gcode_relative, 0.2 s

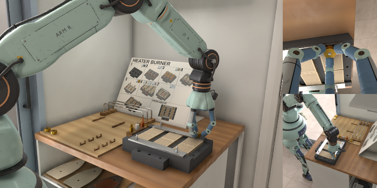R 551 -222 66, 0 1 -100, -61 -79 0, 19, tips 0 -18 146, 15 9 146, -16 9 146. Base. Camera -246 -577 405, 77 59 -24, 61 -79 2

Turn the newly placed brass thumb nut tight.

G91 G1 X0.0 Y0.0 Z0.0 A0.0 B0.0 C-25.7 S4.2
M100 (index) 1.3 0.4 1.0
